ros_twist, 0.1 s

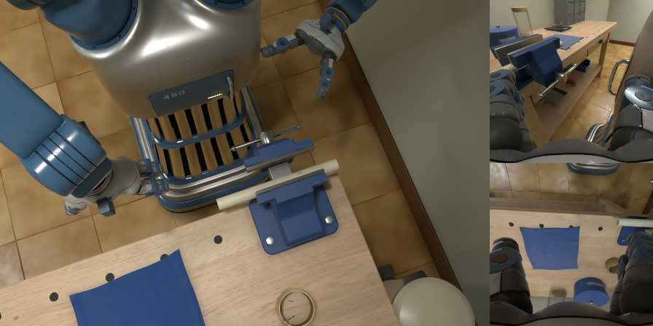R 392 -175 287, 0 0 -100, 0 100 0, 115, tips 0 -72 116, 15 70 117, -15 70 117. L 221 216 129, 53 -84 -11, -84 -54 3, 115, tips 0 72 116, 15 -71 117, -15 -71 117. Camera 590 -32 1007, -24 9 -97, 33 94 1

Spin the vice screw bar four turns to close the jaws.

right_twist: {linear: {x: 0.000, y: 0.000, z: 0.000}, angular: {x: 0.00, y: 0.00, z: 0.00}}
right_gripper: {position: 0.115}
right_thumb: {thumb_x: 0.000, thumb_y: 0.000, thumb_z: 0.000}
right_index: {index_x: 0.000, index_y: 0.000, index_z: 0.000}
right_middle: {middle_x: 0.000, middle_y: 0.000, middle_z: 0.000}
left_twist: {linear: {x: -0.032, y: -0.067, z: -0.062}, angular: {x: -0.15, y: -0.22, z: 0.15}}
left_gripper: {position: 0.115}
left_thumb: {thumb_x: 0.000, thumb_y: 0.000, thumb_z: 0.000}
left_index: {index_x: 0.000, index_y: 0.000, index_z: 0.000}
left_middle: {middle_x: 0.000, middle_y: 0.000, middle_z: 0.000}
